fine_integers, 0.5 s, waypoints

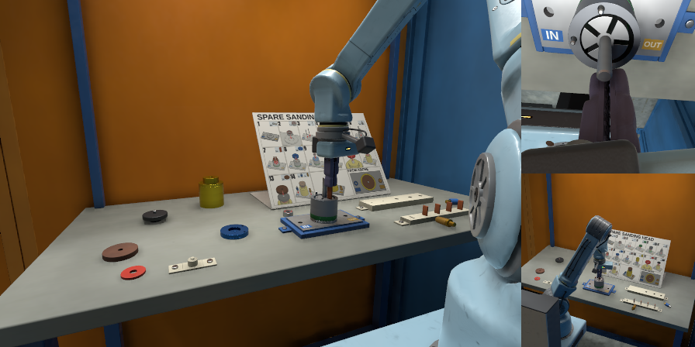R 455 -59 107, 1 0 -100, 33 -94 0, 2. Camera -29 265 229, 93 -31 -18, -32 -95 -1
45528,-5853,10685,30960,5219,200,200

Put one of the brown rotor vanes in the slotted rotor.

45556,-5859,9423,30954,5212,203,13
